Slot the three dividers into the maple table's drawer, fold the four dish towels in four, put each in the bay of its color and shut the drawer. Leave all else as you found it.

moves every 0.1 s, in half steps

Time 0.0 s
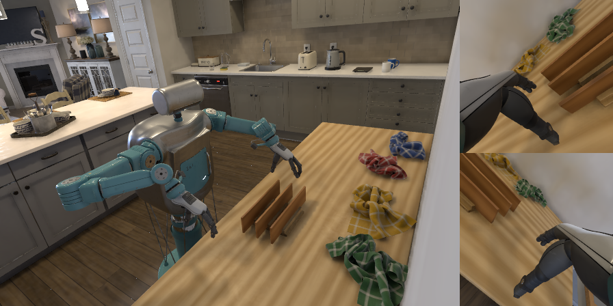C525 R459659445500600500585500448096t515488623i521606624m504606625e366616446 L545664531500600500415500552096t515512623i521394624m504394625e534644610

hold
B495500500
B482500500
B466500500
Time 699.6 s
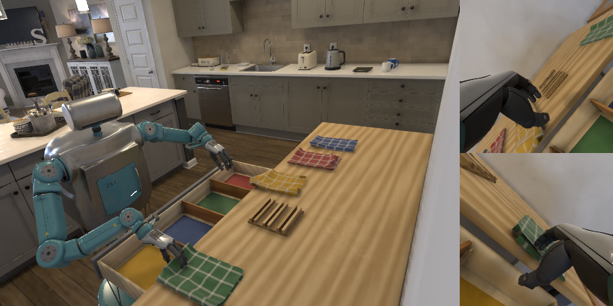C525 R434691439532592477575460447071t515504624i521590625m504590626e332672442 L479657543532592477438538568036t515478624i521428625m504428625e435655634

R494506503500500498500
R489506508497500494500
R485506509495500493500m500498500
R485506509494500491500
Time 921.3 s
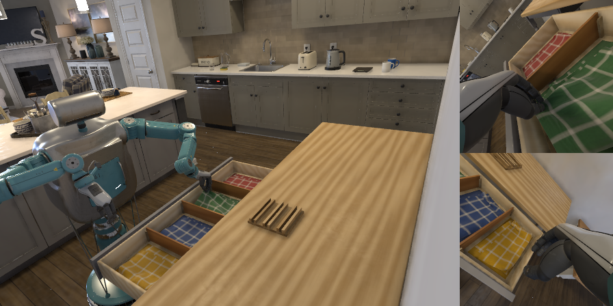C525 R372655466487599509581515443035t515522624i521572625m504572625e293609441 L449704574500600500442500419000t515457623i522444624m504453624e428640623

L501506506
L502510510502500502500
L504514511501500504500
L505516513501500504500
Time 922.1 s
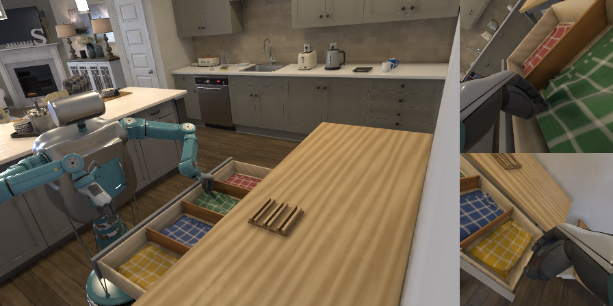C525 R372655466487599509581515443035t515522624i521572625m504572625e293609441 L450709579495600503443500418000t515457623i522444624m504453624e427642625

L503520506e500500498
L501522504
L500522502
L500522502
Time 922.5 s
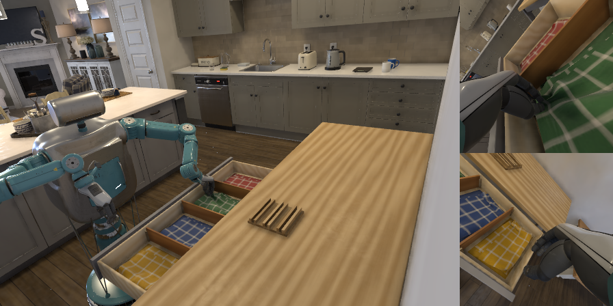C525 R372655466487599509581515443035t515522624i521572625m504572625e293609441 L450714580495600503443500418000t515457623i522444624m504453624e427643625

L502520502
L502516502
L500510502
hold
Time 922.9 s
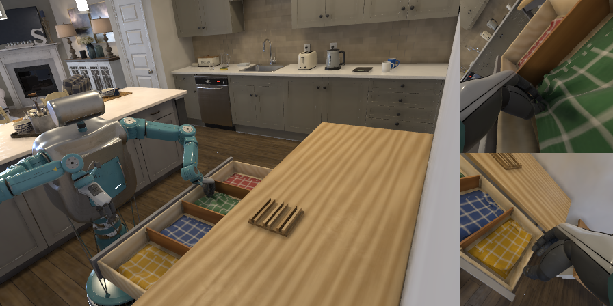C525 R372655466488599509581515443035t515522624i521572625m504572625e293609441 L451717580496600503443500418000t515458623i521444624m504453624e426644624

L500510500
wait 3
L500508500
hold
L500506500
L498506498500500502500
L495506495
L492504489
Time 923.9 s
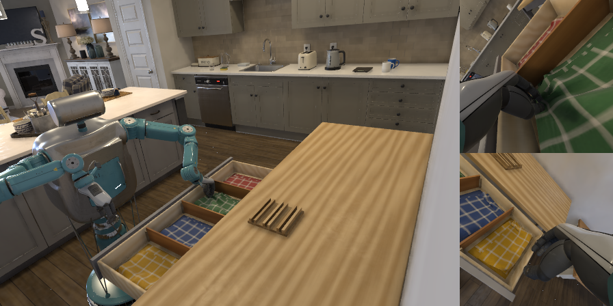C525 R372655466487599509581515443035t515522624i521572625m504572625e293609441 L450717579496600504443500418000t515457623i521444624m504453624e426645624

L489504486t501491497
L489506484
L489506486
L489504486
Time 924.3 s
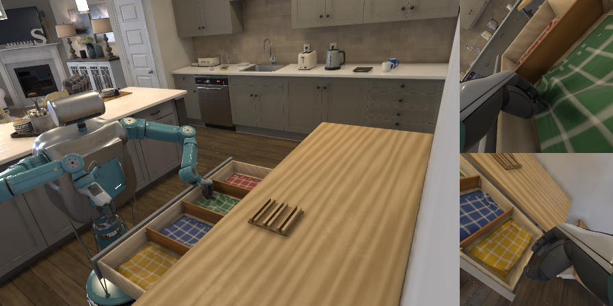C525 R372655466487599509581515443035t515522624i521572625m504572625e293609441 L449716577496600503443500418000t515457623i522443624m504453624e426645622

L487506484
L487506484
L487506484
L489506484
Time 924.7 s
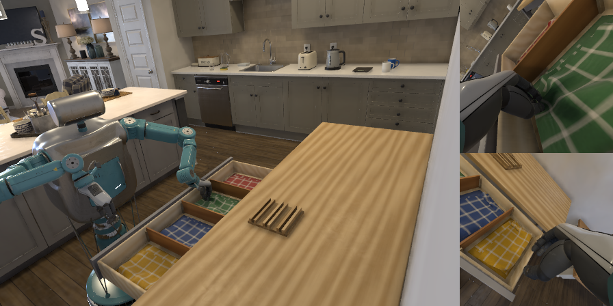C525 R372655466487599509581515443035t515522624i521572625m504572625e293609441 L446716574496600504443500418000t515457623i522443624m504453624e426646619

L489506484
L489506486
L487506486
L487506486
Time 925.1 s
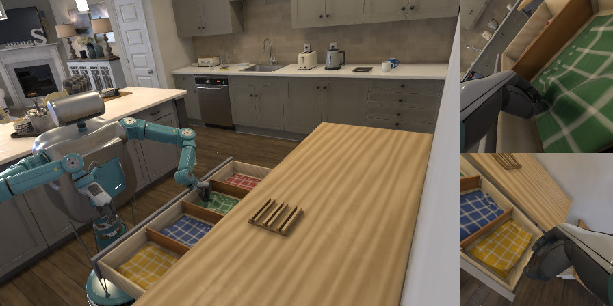C525 R372655466487599509581515443035t515522624i521572625m504572625e293609441 L444716571496600504443500418000t515457623i522443624m504453624e426647617

L492506489
L495506493
hold
hold
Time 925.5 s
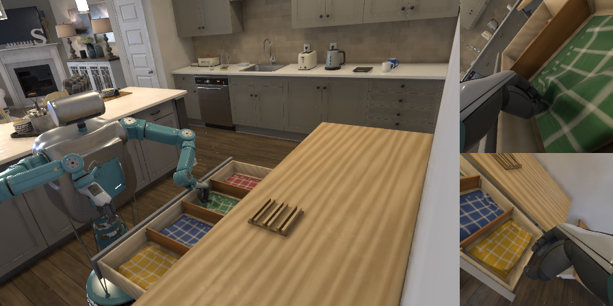C525 R372655466487599509581515443035t515522624i521572625m504572625e293609441 L443716569496600504443500418000t515457623i522443624m504453624e426648615

hold
L500500500500500500500
hold
hold
L500502500
L500500500
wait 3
L498504498m500501500
L498506498t501499499i499500500m500494501
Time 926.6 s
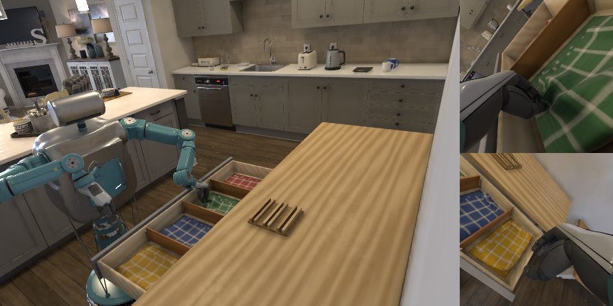C525 R372655466487599509581515443035t515522624i521572625m504572625e293609441 L443716569496600504443500418000t515457623i522443624m504452624e426648615

L498504498t500513501i500491501m500483502
L498502500t500518501i500485501m500478502
L498500500498502500500t500520501i500484501m500484500
L500498502t500517501i500486501m500489500
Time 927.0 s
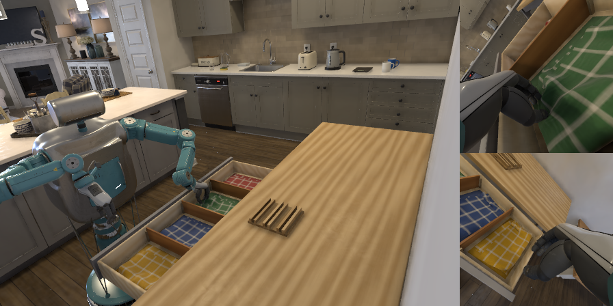C525 R372655466487599509581515443035t515522624i521572625m504572625e293609441 L443716569496600503442500418028t515474624i521430625m504432625e426648616

L502498502500500498500t500509500i500490500
L502496502i500493500
L500496500t500502500m500499500
L500494502498500498500t499500500i500502500
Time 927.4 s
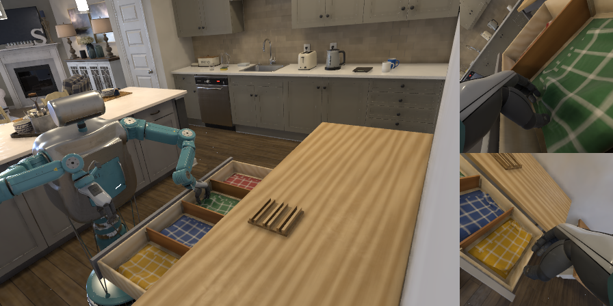C525 R372655466487599509581515443035t515522624i521572625m504572625e293609441 L443715569497600503442500418041t515481624i521422625m504427625e426647616

L500492502t500495500i500501500m500501500
L503490504t500490499i500505500m500503499
L503490504500500498500t501486498i500507499m500504499
L503488504t500502500i500501500m500499500
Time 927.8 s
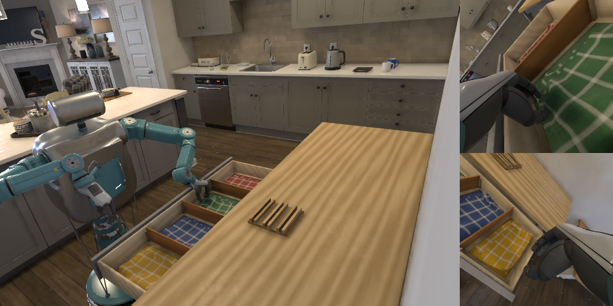C525 R372655466487599509581515443035t515522624i521572625m504572625e293609441 L444713570498600502442500418026t516470623i521429625m504430624e426646618

L505484503498500498500i500501501
L505484505i500499501
L505486505498500498500
L503486504
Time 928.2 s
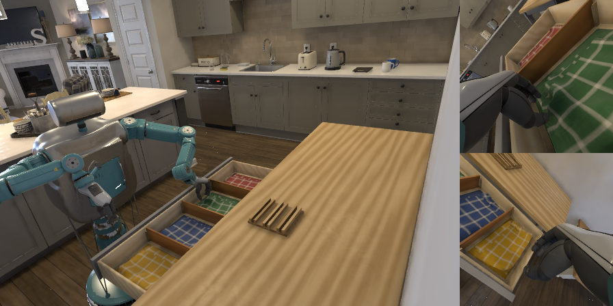C525 R372655466487599509581515443035t515522624i521572625m504572625e293609441 L445710571499600500442500418035t515478624i521428626m504428625e427645620

L502490502500500498500
L502494502
hold
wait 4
L500500502
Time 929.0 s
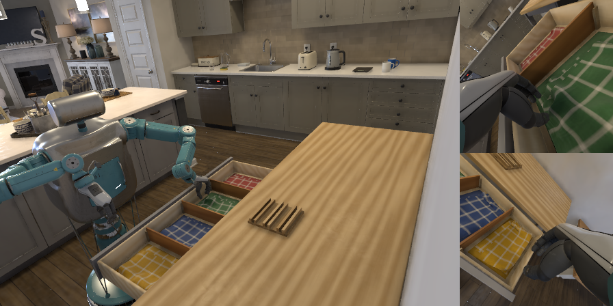C525 R372655466487599509581515443035t515522624i521572625m504572625e293609441 L445709571500600500442500418036t515478624i521428626m504428625e427644620

hold
hold
hold
L500502502
L503506504
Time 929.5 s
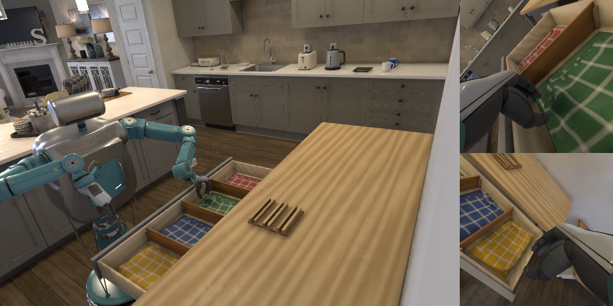C525 R372655466487599509581515443035t515522624i521572625m504572625e293609441 L445709572500600500442500418036t515478624i521428626m504428625e427644621

L505510505
L505512507
L508514509
L508516509
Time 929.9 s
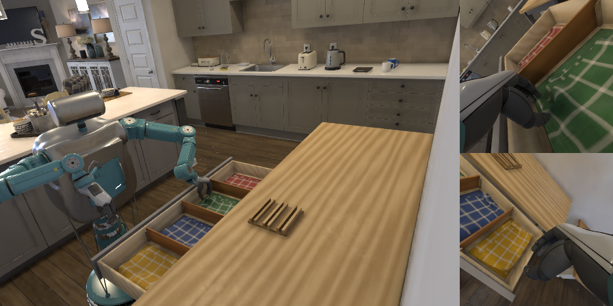C525 R372655466487599509581515443035t515522624i521572625m504572625e293609441 L446711573500600500442500418036t515478624i521428626m504428625e427645622

L505518507
L501520504
L500518502
L500516500
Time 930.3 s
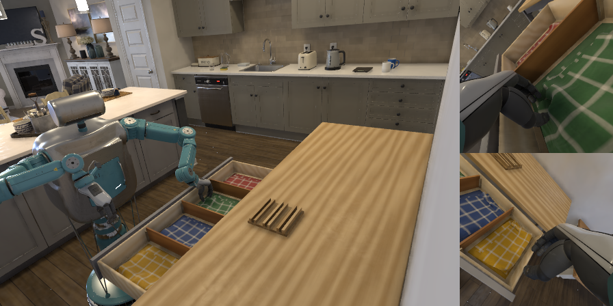C525 R372655466487599509581515443035t515522624i521572625m504572625e293609441 L447716574500600500442500418036t515478624i521428626m504428625e426647622

L500512498
L500510498
hold
Lt500501501
hold
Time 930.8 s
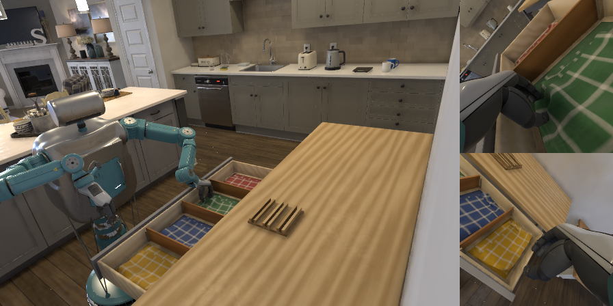C525 R372655466487599509581515443035t515522624i521572625m504572625e293609441 L447716574500600500442500418035t515478624i521427626m504428625e426647621

hold
L498508498t501496500i500506499m500504500
L495508497t501495500i500506500
L495508495m500505500
L495506495t500496500i500504500m500504500
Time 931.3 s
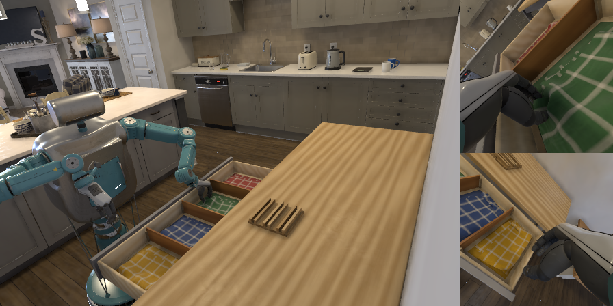C525 R372655466487599509581515443035t515522624i521572625m504572625e293609441 L447716573500600500442500418027t515474624i521432626m504432625e426647621

Lt500496500i500506500m500504500
L495508495i500506499m500505500
L495508495t501496500i500506499m500504500
L495508495i500506499m500505500
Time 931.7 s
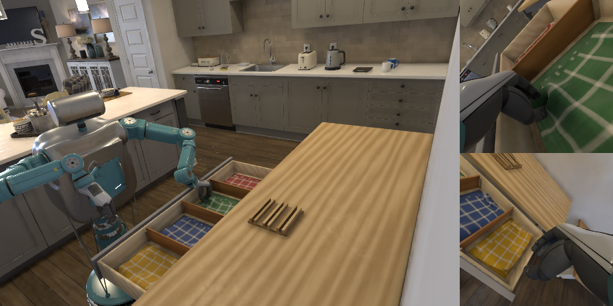C525 R372655466487599509581515443035t515522624i521572625m504572625e293609441 L446717572500600500442500418017t515469624i521437625m504437625e426648620

L495506495t501497500i500504500m500504500e502498491
L495506495t501497500i500504500m500505500
L495506495i500504500m500505500
L495506495t500498501i500505500m500505500
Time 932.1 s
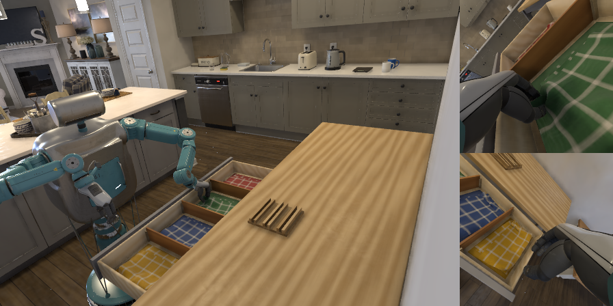C525 R372655466487599509581515443035t515522624i521572625m504572625e293609441 L445717571500600500442500418008t515465624i521441625m504443625e426647619

Lt500498501i500505500m500505500
L497506496t500498501i500506500m500505500
Lt500496500i500507499m500506499
Lt500495500i500505499m500506499
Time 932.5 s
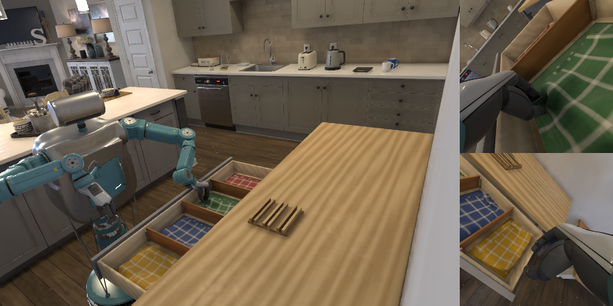C525 R372655466488599509581515443035t515522624i521572625m504572625e293609441 L445716570500600500442500418003t515464625i521445626m504446626e426647618

Lt500498500i500502499m500505499
Lt501493498i499507498m500504498
Lt501487496i499512497m500506497
Lt502483494i499514495m500507496
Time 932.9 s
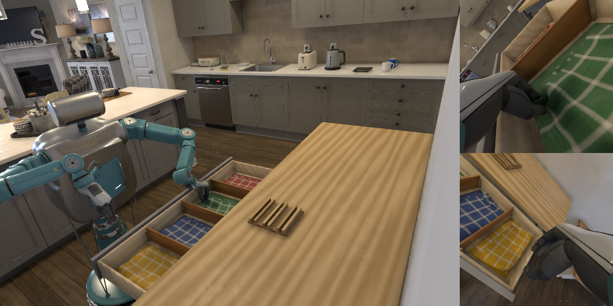C525 R372655466487599509581515443035t515522624i521572625m504572625e293609441 L445716570500600500442500418001t515463625i521446627m504447627e426647618

hold
Lm501508496
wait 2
L498506500
L498502500
L500494500
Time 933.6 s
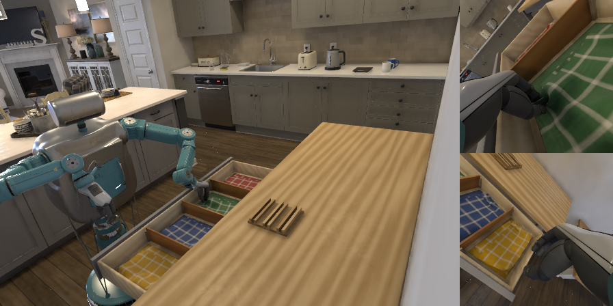C525 R372655466487599509581515443035t515522624i521572625m504572625e293609441 L445716570500600500442500418001t515463625i522447626m504447626e426647618

L500486498
L500478498
L502476500
L504476499
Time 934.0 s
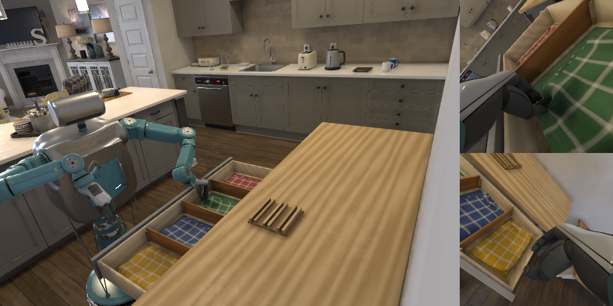C525 R372655466487599509581515443035t515522624i521572625m504572625e293609441 L445712570500600500442500418001t515463625i522447626m504447626e427646619

L504478497
L501478496
L501478496
L503478495
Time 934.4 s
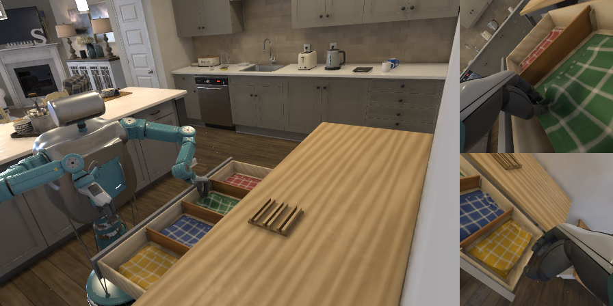C525 R372655466487599509581515443035t515522624i521572625m504572625e293609441 L445707570500600500442500418001t515463625i522447626m504447626e427644619

L503480495
L502484498e504484497
L502490498e506482497
Le504488497
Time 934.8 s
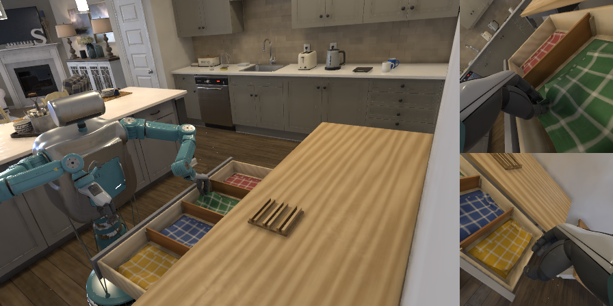C525 R372655466487599509581515443035t515522624i521572625m504572625e293609441 L446704569500600500442500418001t515463625i522447626m504447626e428641618

hold
hold
hold
hold
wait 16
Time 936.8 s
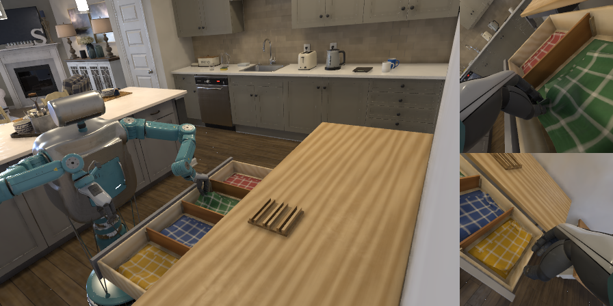C525 R372655466487599509581515443035t515522624i521572625m504572625e293609441 L446704569500600500442500418001t515463625i522447626m504447626e428641618

hold
hold
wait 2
L500502502
L498506502
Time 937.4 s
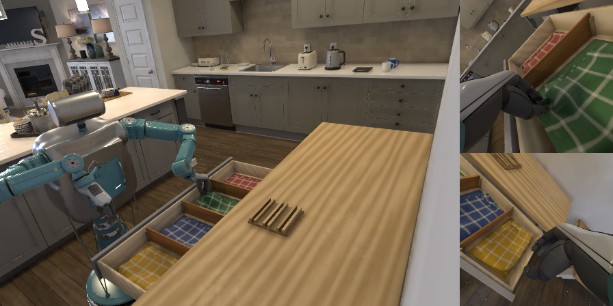C525 R372655466487599509581515443035t515522624i521572625m504572625e293609441 L446704569500600500442500418001t515463625i522447626m504447626e428641618

L498512502
L497516505
L497518505
L497520507
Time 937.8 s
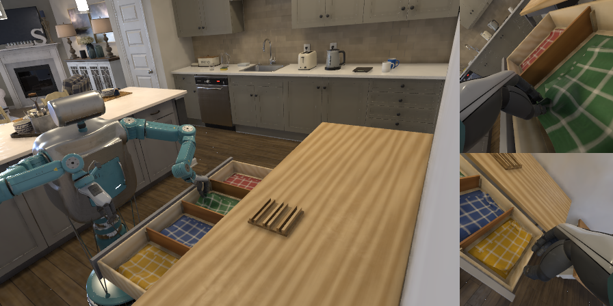C525 R372655466487599509581515443035t515522624i521572625m504572625e293609441 L445708570500600500442500418001t515463625i522447626m504447626e428642619

L497520505
L497520505
L499522504
L499522504
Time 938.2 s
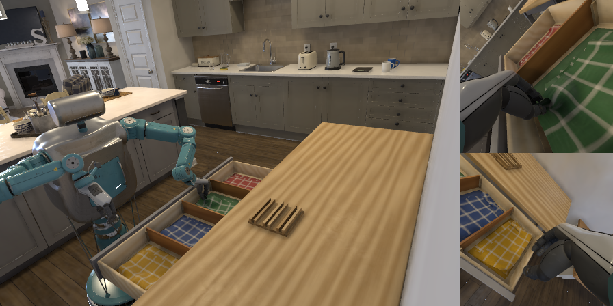C525 R372655466487599509581515443035t515522624i521572625m504572625e293609441 L445712571500600500442500418001t515463625i522447626m504447626e427644619

L499520504
L498518502
L500514502
L500508502
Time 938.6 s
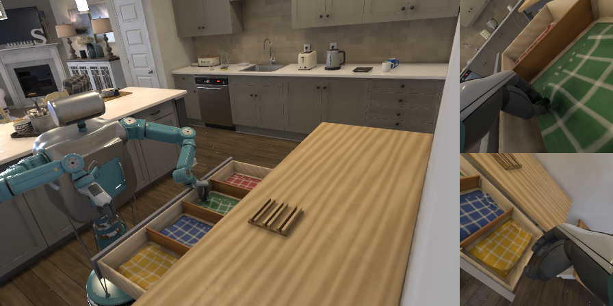C525 R372655466487599509581515443035t515522624i521572625m504572625e293609441 L445716571500600500442500418001t515463625i522447626m504447626e427646619

L500504500
hold
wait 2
L500502502t501485495i498510496m500506497
L503502504t501493497i499503498m500500498
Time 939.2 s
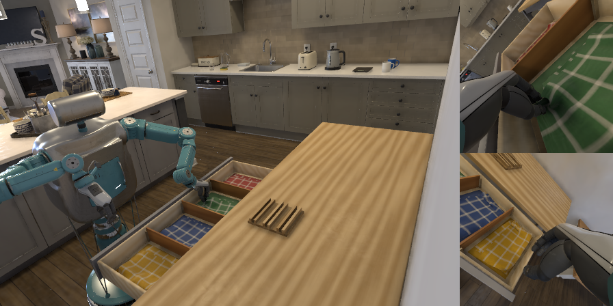C525 R372655466487599509581515443035t515522624i521572625m504572625e293609441 L445716572500600500442500418001t515463625i522447626m504447626e426646619

L503502506t500502499i499494499m500493499
L503502506t500505499i500491499m501491499
L503502506t500506500i499492500m501492500
L503500506t500506500i500495500m500496500
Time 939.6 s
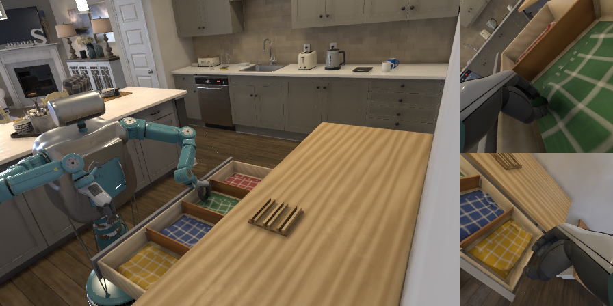C525 R372655466487599509581515443035t515522624i521572625m504572625e293609441 L445716573500600500442500418013t515467624i521439625m504439625e426646620

Li500499500
Lt501503500
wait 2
L502500502t500498500i500501500m500501500
L503500504t500493499i500504499m500502499
